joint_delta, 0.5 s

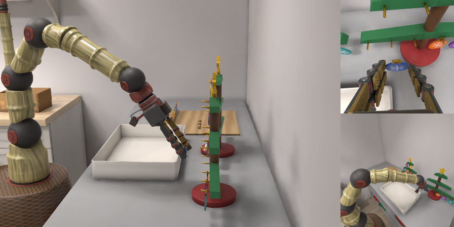R joints 40 0 31 85 22 34 -37, 594 -390 964, 53 -16 -83, -31 -95 -1, 47. Torso joints 17. Base. Camera 351 -1554 1410, 17 95 -26, 98 -18 -3

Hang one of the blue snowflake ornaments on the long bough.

R530562513453529480445496
